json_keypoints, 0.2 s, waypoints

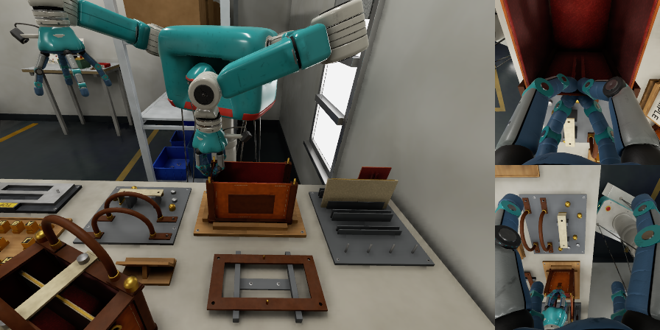R 493 -127 1161, 0 0 -100, -94 35 0, 126, tips 0 -73 123, 72 0 123, 0 72 123, -72 0 123. L 422 209 966, -2 -1 -100, 34 94 -2, 3, tips 0 9 122, 9 0 122, 0 -8 123, -8 0 122. Base. Camera 851 498 1306, -78 -34 -53, -41 91 3
{"right": {"points": [492.1, -127.7, 1280.7, 561.0, -152.7, 1160.8, 424.0, -101.8, 1160.6], "thumb": [0.0, -72.6, 123.2], "index": [72.4, 0.0, 123.3], "middle": [0.0, 72.4, 123.3], "ring": [-72.4, 0.0, 123.3]}, "left": {"points": [424.4, 211.0, 1085.6, 426.1, 220.1, 965.4, 418.4, 198.8, 965.8], "thumb": [0.0, 8.5, 121.8], "index": [8.7, 0.0, 121.9], "middle": [0.0, -7.6, 122.8], "ring": [-7.9, 0.0, 121.8]}, "base": [0.0, 0.0, 0.000]}

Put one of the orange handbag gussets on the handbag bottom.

{"right": {"points": [492.1, -127.7, 1280.8, 561.1, -152.6, 1161.0, 424.1, -101.8, 1160.7], "thumb": [0.0, -72.5, 123.2], "index": [72.3, 0.0, 123.3], "middle": [0.0, 72.3, 123.3], "ring": [-72.3, 0.0, 123.3]}, "left": {"points": [424.0, 211.3, 1084.7, 426.2, 222.5, 964.5, 417.1, 197.3, 965.0], "thumb": [0.0, 11.5, 121.9], "index": [11.7, 0.0, 122.1], "middle": [0.0, -10.5, 123.0], "ring": [-10.8, 0.0, 122.0]}}
